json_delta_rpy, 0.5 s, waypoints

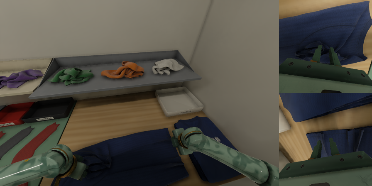R 366 -204 67, 33 7 -94, -92 -19 -34, 26. L 225 278 63, 0 -1 -100, 23 97 -1, 26. Base. Head 0 40. Camera 132 0 640, 77 0 -64, 0 -100 0

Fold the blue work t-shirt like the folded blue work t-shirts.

{"right": {"position": {"x": 0.0, "y": 0.1, "z": -0.1}}, "left": {"position": {"x": 1.4, "y": -5.5, "z": -2.7}, "rotation": {"roll": 0.0, "pitch": 0.0, "yaw": 10.3}, "grip": 0.20}, "base": {"forward": 0.1, "left": -0.1, "turn_left": 0.0}}
